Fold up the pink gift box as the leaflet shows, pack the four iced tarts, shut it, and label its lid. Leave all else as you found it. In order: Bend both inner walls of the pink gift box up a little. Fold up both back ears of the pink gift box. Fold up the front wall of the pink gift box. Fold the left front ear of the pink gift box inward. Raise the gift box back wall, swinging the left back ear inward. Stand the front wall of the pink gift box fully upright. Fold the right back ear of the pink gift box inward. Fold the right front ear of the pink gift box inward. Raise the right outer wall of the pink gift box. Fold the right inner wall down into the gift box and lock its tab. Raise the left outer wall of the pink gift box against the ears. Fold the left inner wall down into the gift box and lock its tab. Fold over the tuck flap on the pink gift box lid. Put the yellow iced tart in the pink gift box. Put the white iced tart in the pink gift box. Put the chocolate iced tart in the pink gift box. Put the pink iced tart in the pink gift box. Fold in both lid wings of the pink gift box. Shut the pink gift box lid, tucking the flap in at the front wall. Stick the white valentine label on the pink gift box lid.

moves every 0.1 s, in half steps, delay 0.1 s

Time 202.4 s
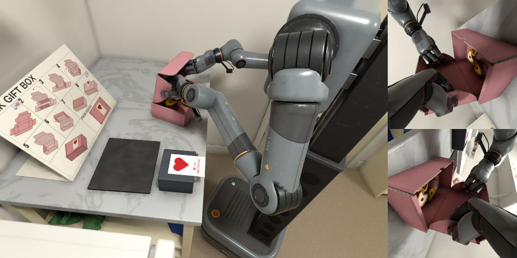C545 R498625467422541547447496415000t518544621i524557623m506558623r486558621e636607467 L477625421413541528471504404000t518459621i524445623m506444623r487445622e554609310

R517532490514500533500i499486495r500499500 L517530493515500535500
R514532492513498532500 L515530494513498532500
R509522495509500520500 L507520496509498520500
hold
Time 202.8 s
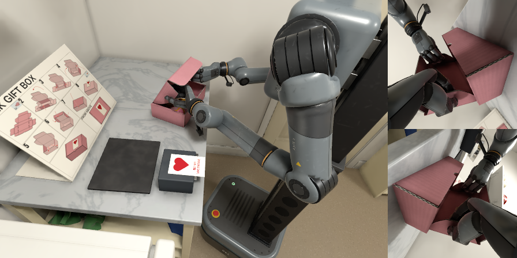C545 R502630465415516550449492414000t518543621i524557624m506557623r486558621e642608458 L481630419406516531470507405000t518459621i524445623m506444623r487445621e578608319

hold
hold
hold
hold
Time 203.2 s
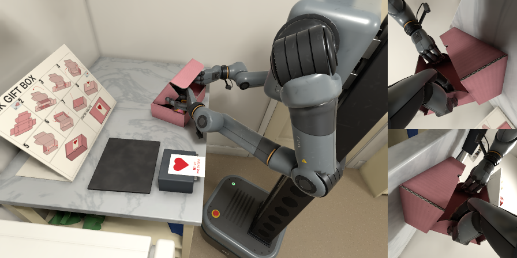C545 R503631465414512550449492415000t518543621i524557624m506557623r486558621e643608456 L481631419406512531470508405000t518459621i524445623m506445623r487445621e580608321

R499502503t502514494i499489495m500497498
R500504504t501509497i499493497m500498499
R503504505499498498500t500503499i500497499m500499500 Lt504480491i499513494m500506497r500502499
R505506504t500500499i500501500m500501500r500501500
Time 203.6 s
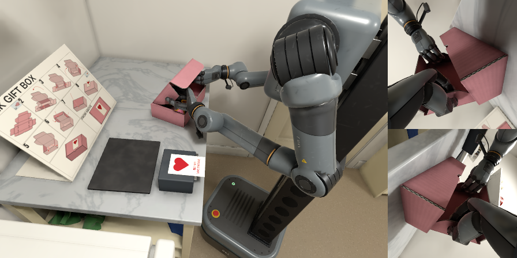C545 R503631466414512550449492415000t517543621i524557624m506558623r486558621e643608456 L481631419406512531470508405000t518459621i524445623m506445623r487445621e580608321

R506506503t500500499i500502500m500501500r500501500
R510506501t501502499i500501500m500500499
R517506497t501501500i500501501m500501500
R529506491t501499500i500504501m500503500r500503499
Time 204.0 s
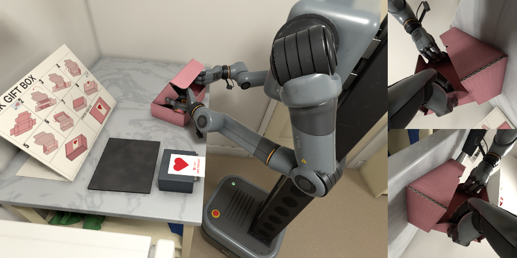C545 R505632466414513549449492414002t517540621i525558624m506559623r486560621e644607458 L481631419406512531470508405000t518459621i524445623m506445623r487445621e580608321

R559506479t501489501i501509501m500510501r500505499
R585502468499500498500t501492501i500503500m500504501r500505499
R589492478490502490500t500487501i501506500m500507501r499508500
R576480501481502483500t499494501i500502500m500502501r500503500
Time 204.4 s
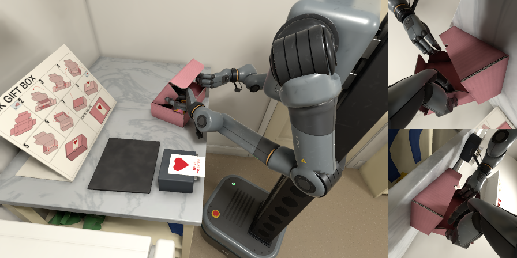C545 R517633462414514549449492414016t518533622i525565625m506566624r486564620e655602454 L481631419406512531470508405000t518459621i524445623m506445623r487445621e580608321

R557462537478504478500t499491501i501508500m500508500r499507500
R536448565477506479500t499497501i500503500m500502500r500502500
R508446555478514480500t500493500i501507500m500506500r499506500 Lt504479490r500501500
R485450534480524484500t500498500i500502500m500501500r500501500e489532460
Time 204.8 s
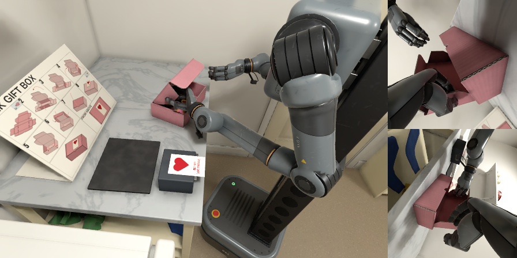C545 R530626468419534548445487417030t517524623i526570625m506571624r485571621e666588460 L481631419406512531470508405000t518459621i524445623m506445623r487444621e580608321

R463450528482532487500t500495500i500505500m500505500r500505500e459576427
R448452529482532487500t500498500i500502500m500501500r500502500e425594434 L499502498
R438456532481532486500t500495500i500504500m500504500r500504500e397594450
R434460534481532486500t500498500i500502500m500501500r500502500
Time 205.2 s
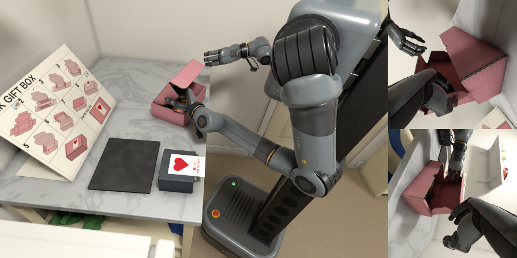C545 R524616475434550556429482432038t517520623i526574625m506575624r485575621e658600451 L481631419406512531470508405000t518459621i524445623m506444623r487444622e580608321

R441466530482532487500t500496500i500504500m500504500r500504500
R451472523482532487500t500498500i500502500m500502500r500502500
R467476511481530486500t500496500i500503500m500503500r500503500
R483482503480528484500t500498500e424516512
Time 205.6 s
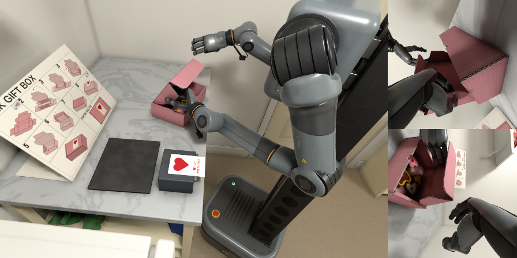C545 R512609482454564561413482453045t517516623i526578625m506578625r485578621e632615445 L481631419406512531470508405000t518459621i524445623m506444623r487444622e580608321

R492486498477526483500t500497500i500502500m500503500r500502500e437508531
R493488495475526484500i500502500r500502500e440502536
R489488488475524484500t500498500i500502500m500502500r500502500e436498533
R489488484475524484500t500498500i500502500m500502500r500502500e435494539
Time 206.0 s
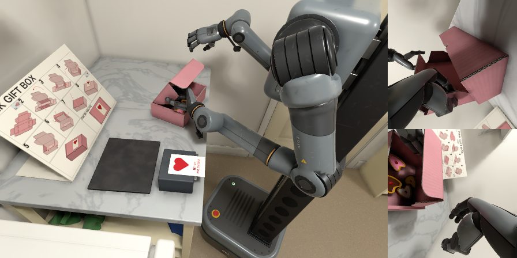C545 R510606482474579556404487475050t516514623i527580625m506580625r484580621e617617449 L481631419406512531470508405000t518459621i524445623m506444623r487444622e580608321

R486490478475524484500i500502500r500502500e436490545
R486492476475524484500t500498500i500502500m500502500r500502500e434488534
R485492474474524482500e435484527
R485492469474524482500t500497500i500502500m500502500r500502500e437480531
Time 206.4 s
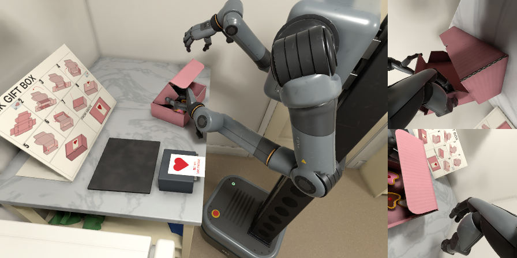C545 R508604477494590543400496494054t516512623i527582625m506582625r484582621e603615457 L481631419406512531470508405000t518459621i524445623m506444623r487444622e580608321

R483492466477524483500e441476533
R484494463475526484500i500502500m500502500r500502500e445476528
R484496459475526484500e446476523
R485496456475524484500t500498500i500502500m500502500r500502500e450476517
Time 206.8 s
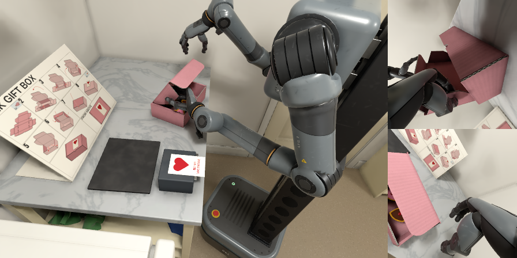C545 R505603469512596525401509512058t516509623i527584625m506584624r484584621e590610464 L481631419406512531470508405000t518459621i524445623m506444623r487444622e580608321

R483496450475522484500e456466540
R485498449476522486500e467446576
R493500472485516490500e485456563
Re497482527
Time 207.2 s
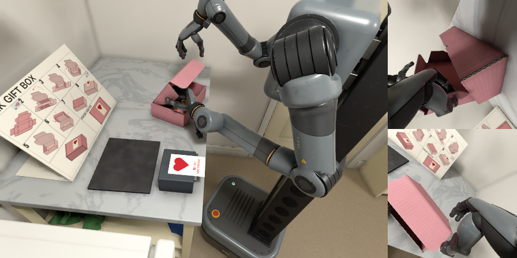C545 R502603457527596505407525526061t516508623i527585625m506586624r484586621e581602473 L481631419406512531470508405000t518459621i524445623m506444623r487444622e580608321

hold
hold
R497500499
hold
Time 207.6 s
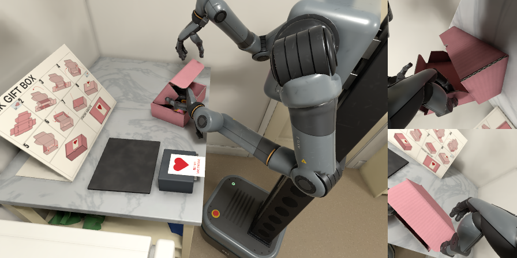C545 R502603456528596502408527528062t516508623i527586625m506586624r484586621e580600477 L481631419406512531470508405000t518459621i524445623m506444623r487444622e580608321

R494506494495504498500
R485518481484514493500e487496493
R482528476479520487500e483494494
R482530480478522485500e486498492
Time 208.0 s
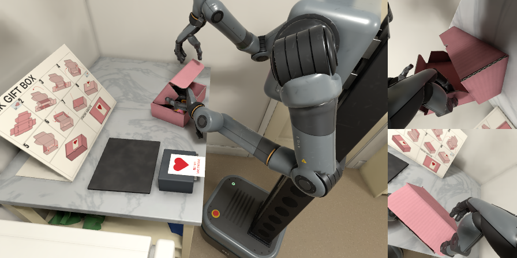C545 R500605453532595492411533532062t516508623i527586625m506586624r484586621e579600476 L481631419406512531470508405000t518459621i524445623m506444623r487444622e580608321

R488530486483516489500t501501500i500499500m500499500r500499500e494502494
R493528492491508496500e505500504
R499522498e509500509 L499502498t504485494i499510496m500505498r500500501
R500512500 L499502494t504489496i499508497m500504498
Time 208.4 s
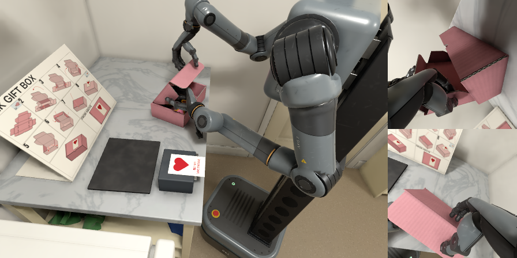C545 R498611450537591480417542536061t517508623i527585625m506585624r484585621e577599475 L481631419406512531470508405000t518459621i524445623m506444623r487444622e580608321

L498504492t502494498i500504498m500502499r500501500
L500504491t500499500i500500499m500501500r500501499
L501504490t500500499i500499500m500499500r500500499
L505506488t500500499i500498500r500500499
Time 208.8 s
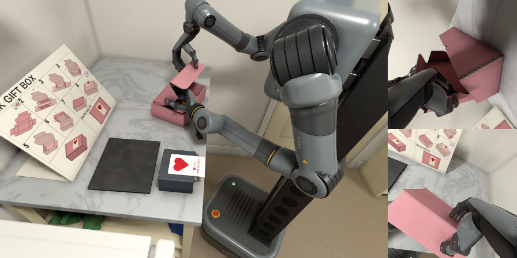C545 R498612450536591480417542536060t517508623i527585625m506585624r484585621e578600476 L481631417406512531470508405001t517461622i524445623m506443624r486442623e580608320

L513506486t501498499
L523506485502498499500t501499499i500498500m500499499r500501499
L546506476t500506500i501493501m500493500r499493500
L575504463501500497500t500512501i501489501m500489500r499485500
